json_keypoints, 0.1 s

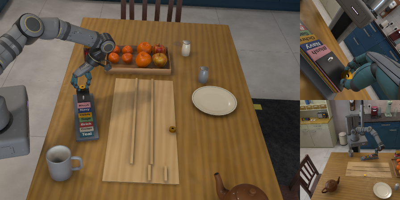R 388 260 71, 0 -1 -100, -100 -6 0, 20, tips 13 23 104, 20 55 105, 6 56 105. Base. Camera 292 -963 1027, 23 73 -64, 96 -26 5
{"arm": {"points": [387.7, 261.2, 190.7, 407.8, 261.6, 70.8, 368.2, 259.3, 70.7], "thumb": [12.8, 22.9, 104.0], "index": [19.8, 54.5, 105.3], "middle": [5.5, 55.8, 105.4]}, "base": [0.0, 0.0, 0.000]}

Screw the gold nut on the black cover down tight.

{"arm": {"points": [388.0, 260.0, 190.3, 397.9, 253.0, 70.3, 377.1, 265.9, 70.3], "thumb": [14.3, 37.9, 99.5], "index": [18.7, 46.2, 102.8], "middle": [5.2, 46.3, 101.9]}, "base": [0.0, 0.1, 0.000]}
